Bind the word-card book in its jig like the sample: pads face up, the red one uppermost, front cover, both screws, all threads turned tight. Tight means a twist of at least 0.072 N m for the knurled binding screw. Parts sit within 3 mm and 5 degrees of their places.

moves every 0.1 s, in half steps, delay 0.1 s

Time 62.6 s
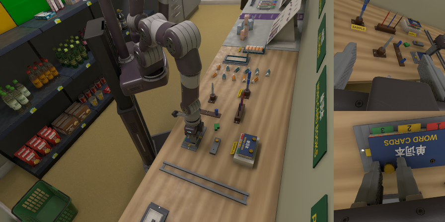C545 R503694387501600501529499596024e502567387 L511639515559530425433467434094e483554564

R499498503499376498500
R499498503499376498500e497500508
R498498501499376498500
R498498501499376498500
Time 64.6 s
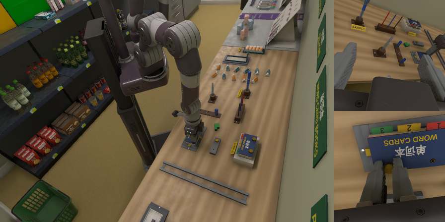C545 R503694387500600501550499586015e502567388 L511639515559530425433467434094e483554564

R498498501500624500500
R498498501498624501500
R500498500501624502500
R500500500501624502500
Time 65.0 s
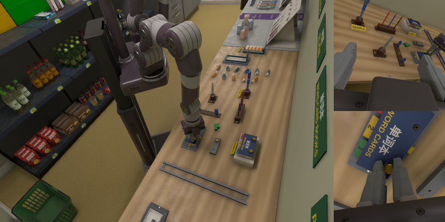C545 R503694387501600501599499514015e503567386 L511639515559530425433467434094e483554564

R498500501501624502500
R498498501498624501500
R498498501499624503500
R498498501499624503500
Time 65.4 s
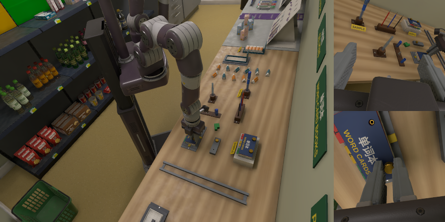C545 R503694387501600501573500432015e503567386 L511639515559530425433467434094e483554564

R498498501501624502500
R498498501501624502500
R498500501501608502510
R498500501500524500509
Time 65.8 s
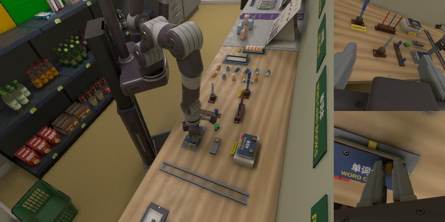C545 R503694387500600501482501402015e503567385 L511639515559530425433467434094e483554564

R498498501499434498500
R500498500499386498500
R499498503499376498500
R499498503499376498500
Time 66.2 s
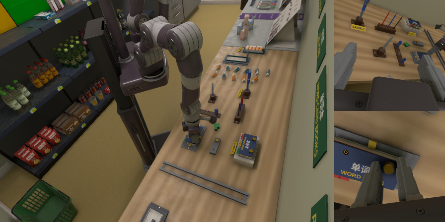C545 R503694387501600501526501404024e503567386 L511639515559530425433467434094e483554564

R498498501499376498500
R498498501499376498500
R498498501499376498500
R498498501499376498500
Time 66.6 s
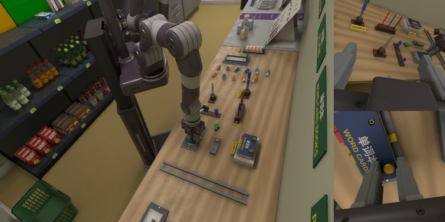C545 R503694387501600501587500450024e502567387 L511639515559530425433467434094e483554564

R499498503502374499500
R501498502499374498500
R498500501499376498500
R498498501499376498500
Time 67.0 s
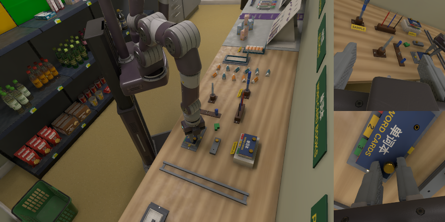C545 R503694387501600501593499538024e501567388 L511639515559530425433467434094e483554564

R498498501500376500500
R500498500499376498500
R499498503499376498500
R499498503499378498500
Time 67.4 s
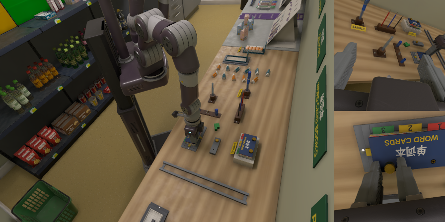C545 R503694387501600501528499596024e499567391 L511639515559530425433467434094e483554564

R500498500499378498500
R500498500499376498500
R498498501500376500500e500500500
R498498501499378498500e502500499
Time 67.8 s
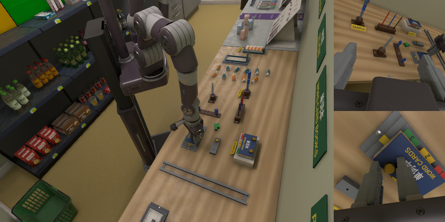C545 R503694387501600501442500582024e498568393 L511639515559530425433467434094e483554564

R498498501499378498500e502500499
R499498503499376498500e500502500
R501498502499384498500e500500500
R498498501499426498500
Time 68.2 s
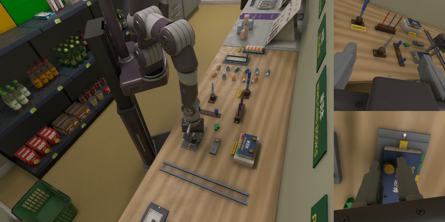C545 R503694387500600501400500506024e498568393 L511639515559530425433467434094e483554564

R498500501500472500500
hold
hold
R498498501500550500486
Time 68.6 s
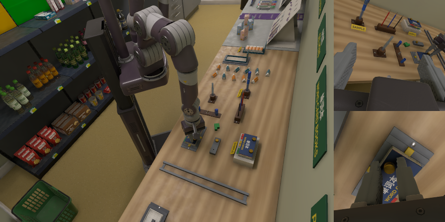C545 R503694387500600501404501473024e498568393 L511639515559530425433467434094e483554564

R498498501500600500500
R498498501501622502500
R500498500501624502500
R501498502499624503500
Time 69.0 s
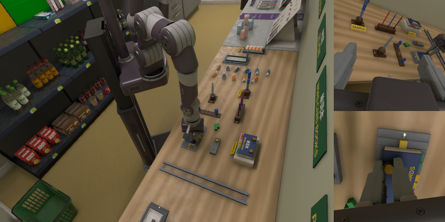C545 R503694387501600501404500529015e499568392 L511639515559530425433467434094e483554564

R499498503499624503494
R498498501501622502500
R498498501501622502500
R498498501501624502500
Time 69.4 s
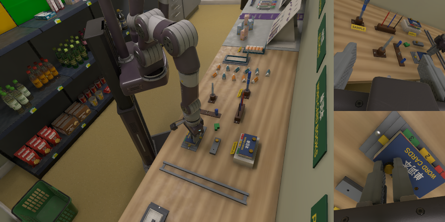C545 R503694387501600501464500593015e500567390 L511639515559530425433467434094e483554564

R498498501501624502500
R499498503500624500500
R499498503500624500500
R498498501501624502500
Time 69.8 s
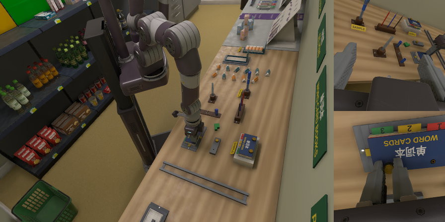C545 R503694387501600501550499586015e502567388 L511639515559530425433467434094e483554564

R498498501501624502500
R498498501501624502500
R498498501501624502500
R500498500501624502500
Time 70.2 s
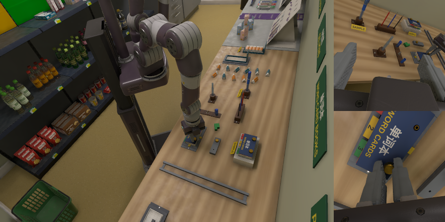C545 R503694387501600501599499515015e503567386 L511639515559530425433467434094e483554564

R498498501499624503500
R498498501499624503500
R498498501498624501500
R498498501498624501500
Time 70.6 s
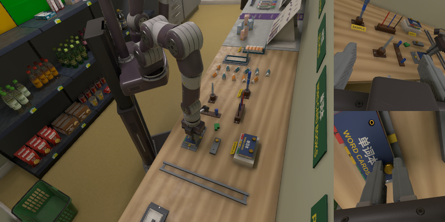C545 R503695387500600501573501432015e503567386 L511639515559530425433467434094e483554564

R498498501501624502500
R498498501501624502500
R498498501501608502510
R498498501500528500509
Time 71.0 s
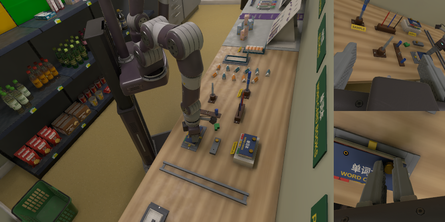C545 R503695387501600501492501400015e503567385 L511639515559530425433467434094e483554564

R498498501499440498500
R499498503499394498500e504500499 Le499500498
R501498502499384498500
R500498500499382498500
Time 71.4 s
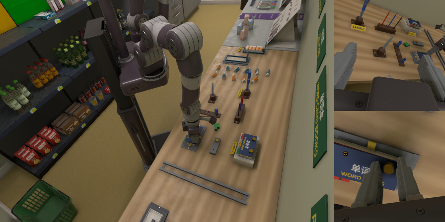C545 R503694387501600501522501402024e504567385 L511639515559530425433467434094e483554564

R498500501499382498500
R498498501499384498500
R497498503499384498500
R498498501499384498500
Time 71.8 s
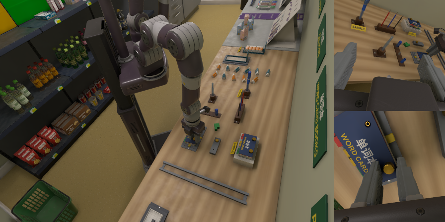C545 R503695387501600501582500443024e503567386 L511639515559530425433467434094e483554564

R498498501500384500500
R500498500500382500500
R499498503499382498500
R499498503501384497500
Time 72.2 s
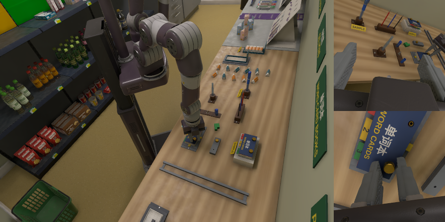C545 R503695387500600501597499523024e503567387 L511639515559530425433467434094e483554564

R498498501499384498500
R498498501499384498500
R499498503499384498500
R498498501500384500500
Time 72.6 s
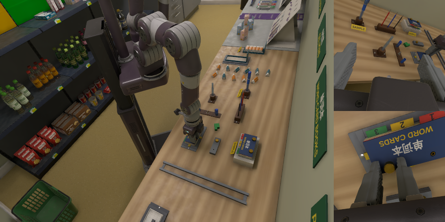C545 R503694387501600501547499588024e502567388 L511639515559530425433467434094e483554564

R498498501500384500500
R501498502499384498500
R499498503499382498500
R498498501499384498500
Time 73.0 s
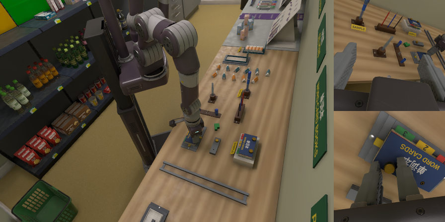C545 R503694387501600501465499594024e500568391 L511639515559530425433467434094e483554564

R498498501499384498500
R500498500499384498500
R500498500499384498500
R498500501499386498500
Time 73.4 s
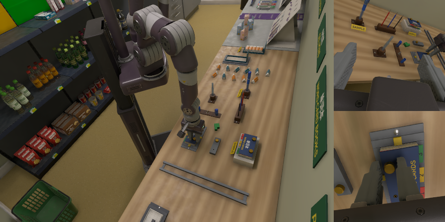C545 R503694387501600501407500536024e498568393 L511639515559530425433467434094e483554564

R500498500499394498500
R500498500500432500500
R499498503500474500500
hold
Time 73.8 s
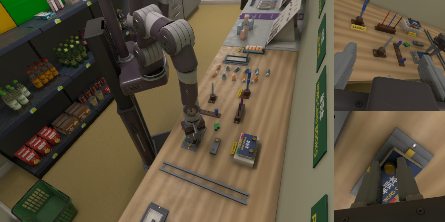C545 R503695387500600501406500465024e498568394 L511639515559530425433467434094e483554564

R498498501
R498498501500508500484
R498498501500546500500
R498500501500590500500
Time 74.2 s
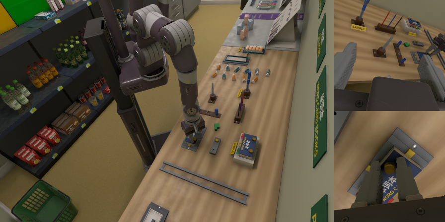C545 R503694387500600501406501466015e498568394 L511639515559530425433467434094e483554564

R498500501501612502500
R499500503501616502500
R501500502501616502500
R501500502501614502500
